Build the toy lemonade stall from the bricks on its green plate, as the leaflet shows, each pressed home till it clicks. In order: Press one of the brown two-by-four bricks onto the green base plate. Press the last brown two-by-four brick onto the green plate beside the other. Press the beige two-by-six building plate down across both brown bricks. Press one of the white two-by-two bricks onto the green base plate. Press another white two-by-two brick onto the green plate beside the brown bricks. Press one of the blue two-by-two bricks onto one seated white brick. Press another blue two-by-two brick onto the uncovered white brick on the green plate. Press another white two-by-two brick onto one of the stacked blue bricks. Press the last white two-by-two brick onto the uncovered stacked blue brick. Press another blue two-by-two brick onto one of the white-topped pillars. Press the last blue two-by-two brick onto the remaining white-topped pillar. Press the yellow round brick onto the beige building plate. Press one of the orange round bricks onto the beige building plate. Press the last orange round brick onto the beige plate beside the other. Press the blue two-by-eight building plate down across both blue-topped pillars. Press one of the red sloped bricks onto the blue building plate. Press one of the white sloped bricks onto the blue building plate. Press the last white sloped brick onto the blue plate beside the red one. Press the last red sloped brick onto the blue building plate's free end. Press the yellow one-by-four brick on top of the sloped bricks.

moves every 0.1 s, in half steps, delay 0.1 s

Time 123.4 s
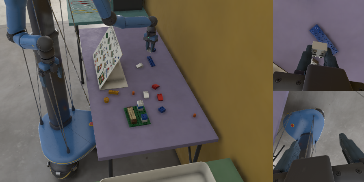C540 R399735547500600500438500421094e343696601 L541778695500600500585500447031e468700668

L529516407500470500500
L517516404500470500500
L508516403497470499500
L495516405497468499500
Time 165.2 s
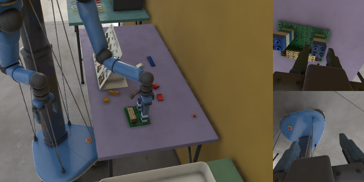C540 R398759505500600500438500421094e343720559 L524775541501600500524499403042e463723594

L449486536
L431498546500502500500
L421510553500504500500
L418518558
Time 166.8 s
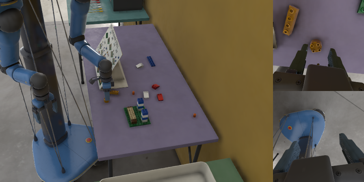C540 R398759505500600500438500421094e343720559 L467788580501600500517499401050e417723642

hold
L501512502
L502526506501498502500
L501530504
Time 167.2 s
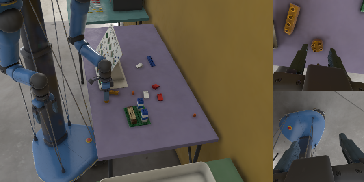C540 R398759505500600500438500421094e343720559 L467790580501600500517500401050e417723642

L500528500
L498524501
L500516500
L500508500
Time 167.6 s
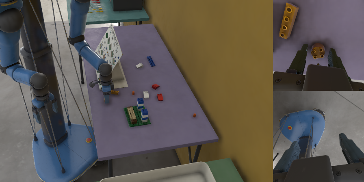C540 R398759505500600500438500421094e342720559 L467796580500600500518500402050e417723641

hold
hold
L500498500500500500460
L500498500500500500460
L500500500500500500460
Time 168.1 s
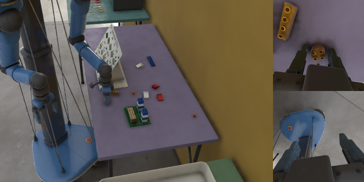C540 R398759505500600500438500421094e342720559 L467797580500600500518500402050e417723641

L500500500500500500460
L500500500500500500469
hold
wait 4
L500478500
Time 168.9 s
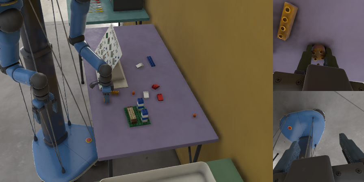C540 R398759505500600500438500421094e343720559 L467797580500600500518500402030e417723641

L502458499
L513450496
L526450489500504500500
L550456479500508500500
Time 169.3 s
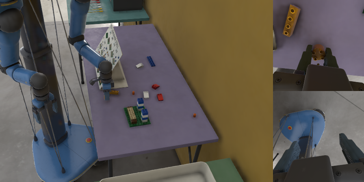C540 R398759505500600500438500421094e343720559 L469788580500600500517499401030e417724640

L571464473502510499500
L582472469502512499500
L586478466500512500500
L577484471500512500500
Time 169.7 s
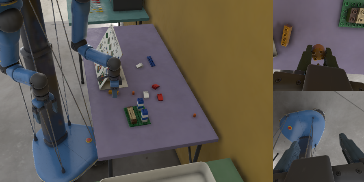C540 R398759505500600500438500421094e342720559 L485780573500600500509500400030e427728625

L562492476501510497500
L545496483499506498500
L530498488500504500500
L515498493
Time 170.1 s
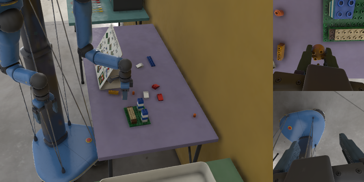C540 R398759505500600500438500421094e342720559 L498779569500600500502500400030e436729618

L506498498
hold
hold
hold
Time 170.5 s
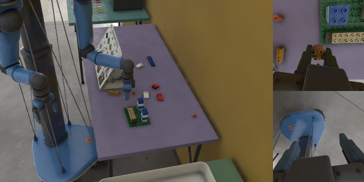C540 R398759505500600500438500421094e342720559 L499779568500600500502500400030e436729617

hold
B502496500
B505484500
B510469500
B513459500
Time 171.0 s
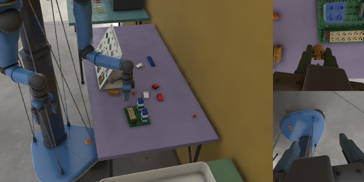C540 R396759500500600499438499421094e340720552 L497779563500600499502499400030e434729610

B514457500
B512463500
B508476500
L504502511
